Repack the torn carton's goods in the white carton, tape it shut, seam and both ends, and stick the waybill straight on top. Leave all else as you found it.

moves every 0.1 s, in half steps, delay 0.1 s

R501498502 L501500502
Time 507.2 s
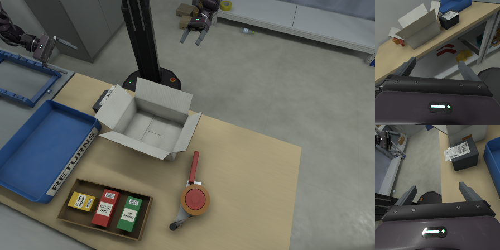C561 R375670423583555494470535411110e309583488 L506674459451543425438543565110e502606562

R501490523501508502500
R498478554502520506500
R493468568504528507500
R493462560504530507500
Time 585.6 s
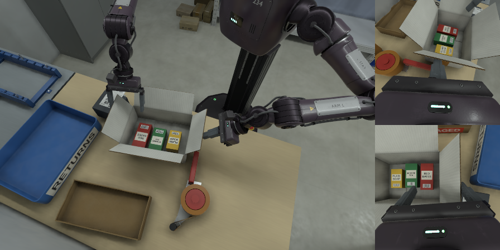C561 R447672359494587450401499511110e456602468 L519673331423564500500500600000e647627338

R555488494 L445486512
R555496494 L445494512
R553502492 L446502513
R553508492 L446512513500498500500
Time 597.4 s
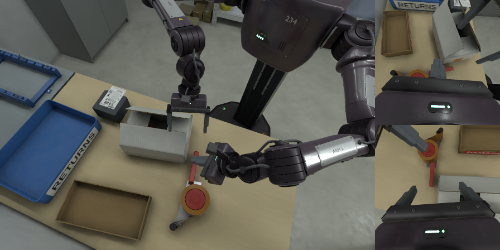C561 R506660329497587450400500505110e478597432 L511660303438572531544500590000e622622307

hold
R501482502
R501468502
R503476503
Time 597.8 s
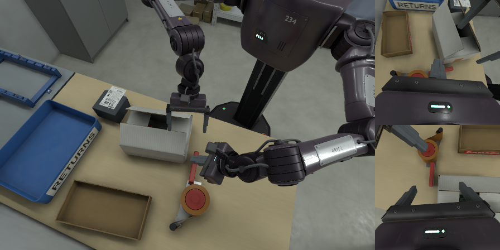C561 R505657330497587450400500505110e478596432 L510660303438572531544500590000e622622307

R503492503
hold
hold
hold
hold
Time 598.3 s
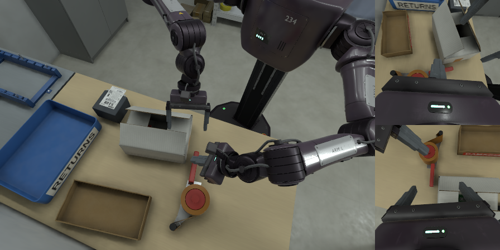C561 R505655330497587450400500505110e478595432 L510660303438572531544500590000e622622307

R501500502
hold
hold
R501498502
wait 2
R504498502
R513494500502500499500e504492492
R530486499502500496500e510472484
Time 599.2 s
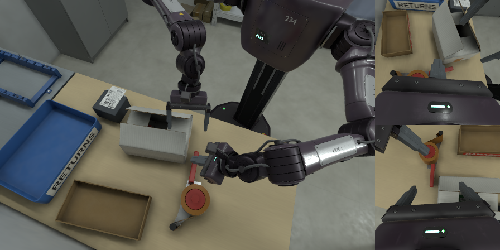C561 R506655329498587451400500505110e479594431 L510660303438572531544500590000e622622307

R550480501503500495500e518452478
R559478506507502496500e527438473
R559480511510506497500e536428471
R552482519513508497500e541424477
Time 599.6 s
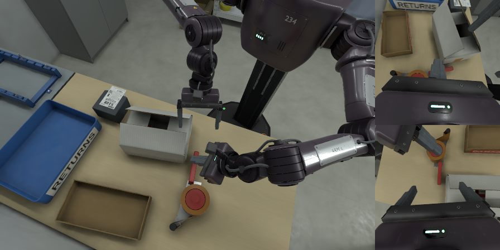C561 R516652330500589454400503506110e482585428 L510660303438572531544500590000e622622307

R537486526516510500500e544426482
R523490528513512503500e543436486
R513494525510512502500e536450491
R505496519507508502500e526468494
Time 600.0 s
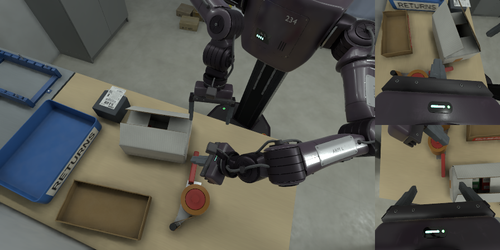C561 R524649335496593464401501515110e491569424 L511660303438572531544500590000e622622307

R500498510504504502500e513486494
R499498506
hold
hold
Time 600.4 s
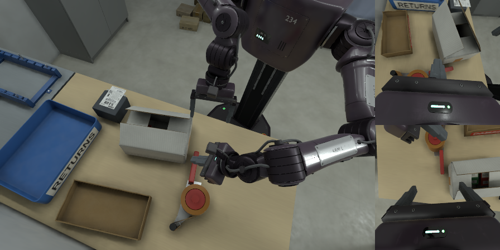C561 R524649336494594466402500518110e495564424 L510660303438572531544500590000e622622307

hold
R488530473500500500460 L531496490500484503500
R476560442500500500460 L561494476499470506500
R476570429500498500460 L573496466499466506500
R476568429500498500460 L571494467499466506500
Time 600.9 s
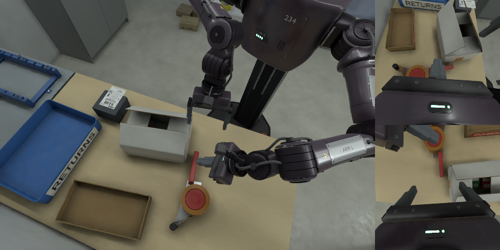C561 R520657328494594467402500518098e496570415 L519659299432570521530501595000e638626307

R473570432498500501460 L568494473499466506500
R471570433 L567494474499466506500
R471570436 L568494473499466506500
R475572441 L570494471499466506500
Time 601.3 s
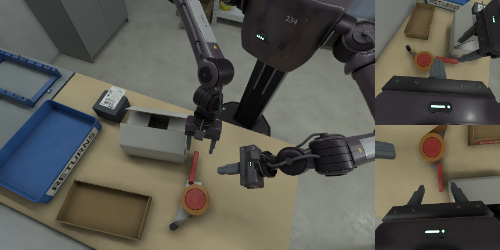C561 R515671314494594467402500517061e500579405 L533659293427568504507502600000e653626310

R484582459 L571494470499466506500
R491584479 L571496470498464507500
R496554495 L572494472498466507500
L572494474499466506500
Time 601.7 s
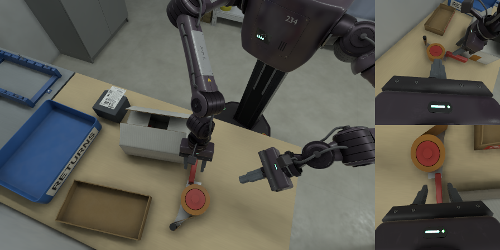C561 R511689304494594467401500517051e504592396 L548658285425564483480503598000e672620317

L571492473499466506500
L572494472498466504500
L574496470498466504500
R498500501 L574496470499466506500
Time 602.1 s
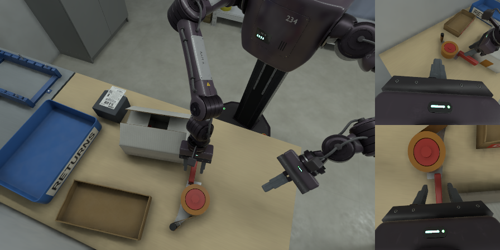C561 R511691304494594466402500517051e504594395 L565657279430561463455502589000e686607326

L574496470499464506500
L569494474499468506500
L543496486500480503500
hold
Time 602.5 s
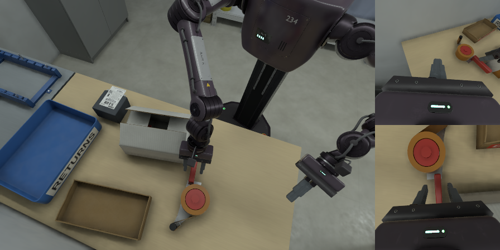C561 R511691304494594466402500517051e505594395 L581656272439558446433500574000e692594335

hold
hold
hold
hold
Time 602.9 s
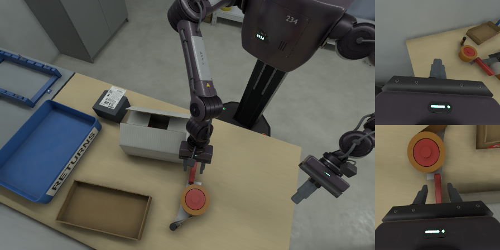C561 R511691304494594466402500517051e505594395 L583656271441558444431500572000e693593335

R499496506 L502496506
hold
hold
hold
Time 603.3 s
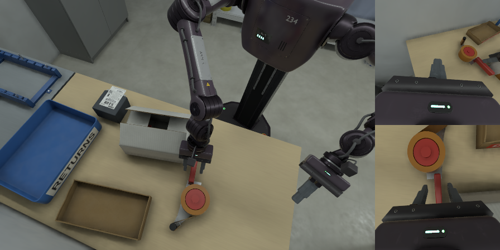C561 R511691304494594466402500517051e504594395 L583656272441558444431500572000e693593336

R498524491502502499500
R496550480
R498556481502502499500
R497548484
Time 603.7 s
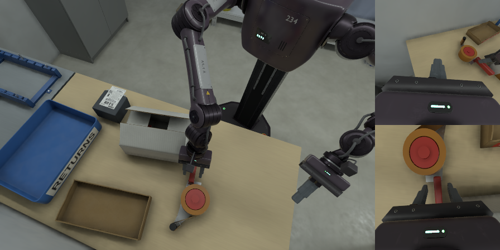C561 R511699301494594468402500518051e507599392 L583656272441558444431500572000e693593336

R497546487e526558484
R497542490e524562485
R499526496
hold
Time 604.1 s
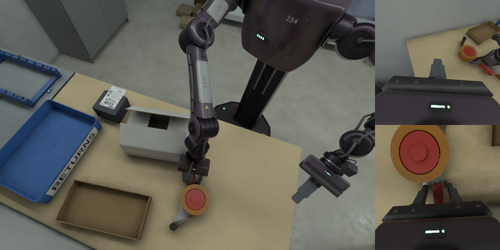C561 R510709297494595468402501519051e512610389 L583656272441558444431500572000e693593336

hold
R498496504500500500460
R498498504500500500460
R501498504500500500460
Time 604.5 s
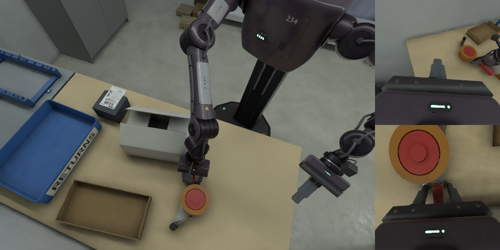C561 R510709297494595468402500519051e513611389 L583656272441558444431500572000e693593336

R501498504
R500498503500500500460
R500498503500500500469
R501498504
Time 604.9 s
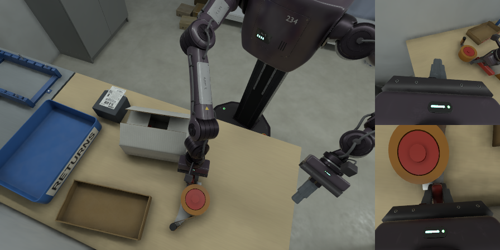C561 R510709297494595468402500519022e513611389 L583656272441558444431500572000e693593336

hold
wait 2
R501472504
R501442504499502496500
R500420500498512488500
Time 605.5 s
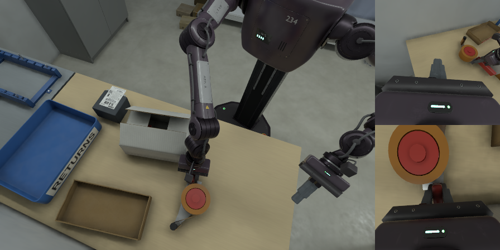C561 R510706297494595469402500519022e513610389 L583656271441558444431500572000e693593336

R503414503498520481500
R504410502497522477500
R504410502497524474500
R504412502496526473500
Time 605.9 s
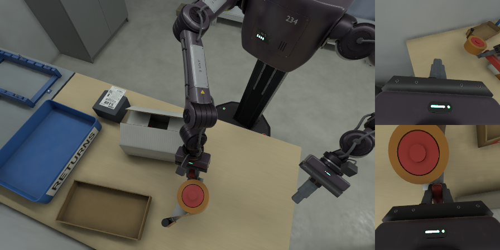C561 R511687297504595469407515533022e508601392 L583656272441558444431500572000e693593336

R504412502496526473500
R504410502497526474500
R504410502497526474500
R504412502497526474500
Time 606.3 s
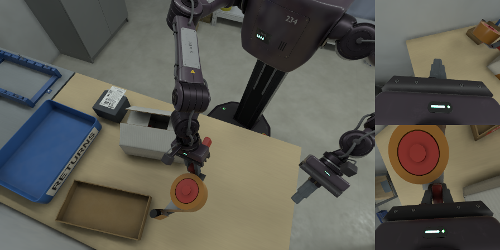C561 R511668297516592466420533551022e503595396 L583656271441558444431500572000e693593336

R504410502497526474500
R504410502497526474500
R501412502497526474500
R501412502497526474500
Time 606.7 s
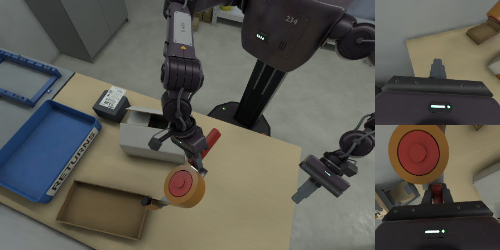C561 R512649297527588460441548565022e500590400 L583656271441558444431500572000e693593336

R500414503497526474500
R497420505497524474500
R488428510497524474500
R477438516497526474500
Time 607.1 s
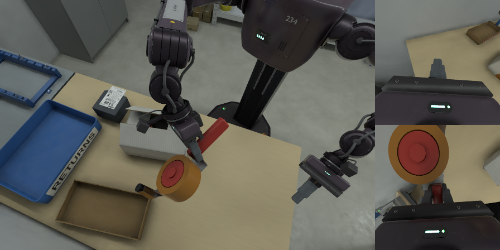C561 R512632297536581454466558574022e498587403 L583656271441558444431500572000e693593336

R471448521497526474500
R462458526497526474500
R454466530497526474500
R447478536498526476500
